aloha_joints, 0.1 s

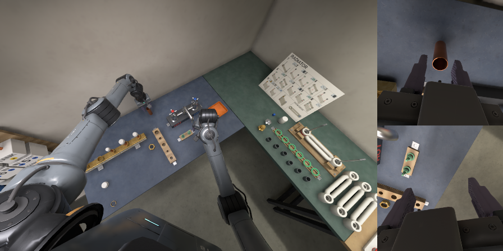R joints 19 -9 -37 84 17 -106 22, 462 33 231, 0 0 -100, 0 -100 0, 94. L joints 53 31 -52 17 -63 -23 114, 535 480 97, 0 0 -100, 81 -58 0, 44. Torso joints 637. Base. Head 22 69. Camera 212 21 945, 34 14 -93, 37 -93 0
[0.918, 0.537, -0.902, 0.294, -1.091, -0.398, 1.987, 0.47, 0.338, -0.164, -0.654, 1.467, 0.296, -1.844, 0.382, 1.00, 0.637, 0.000, 0.000, 0.000, 0.382, 1.199]

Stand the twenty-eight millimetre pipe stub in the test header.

[0.942, 0.500, -0.925, 0.204, -1.057, -0.367, 1.942, 0.47, 0.343, -0.163, -0.657, 1.484, 0.297, -1.866, 0.385, 1.00, 0.629, 0.000, 0.000, 0.000, 0.384, 1.199]
